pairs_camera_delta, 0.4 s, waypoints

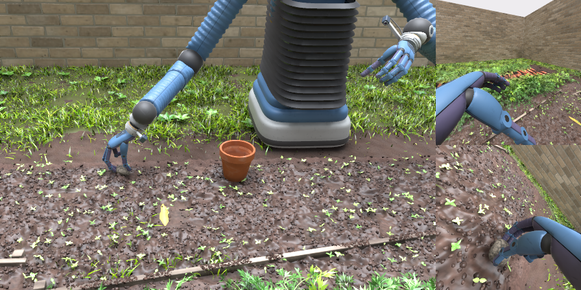R -358 85 1549, 0 89 46, -100 4 -8, 36, tips 15 17 144, 23 69 142, 6 69 142, -9 36 58. L 458 -207 1225, -75 64 14, -1 -22 98, 116, tips 15 27 139, 23 -111 142, 6 -111 142, -11 -112 137. Camera 896, 2 -89 -46

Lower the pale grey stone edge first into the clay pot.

R: position x=+1 y=-1 z=+0 rotation rx=-0.9 ry=-3.9 rz=+7.5 grip=-15 thumb thumb_x=+0 thumb_y=+11 thumb_z=+0 index index_x=-1 index_y=-6 index_z=-1 middle middle_x=+0 middle_y=-5 middle_z=-1 ring ring_x=+0 ring_y=+0 ring_z=+0 | L: position x=+0 y=+0 z=+0
